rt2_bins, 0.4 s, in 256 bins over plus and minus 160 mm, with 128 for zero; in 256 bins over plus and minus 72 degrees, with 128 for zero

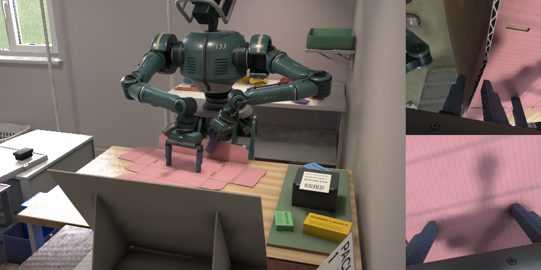R 521 30 16, 14 -3 -99, -20 -98 0, 110. L 400 95 41, 9 -45 -89, 96 -20 20, 25. Base. Camera 1736 482 594, -90 -28 -34, -29 96 -2

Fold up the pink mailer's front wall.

0 128 128 128 128 128 128 0 127 129 126 126 122 128 255 128 128 128
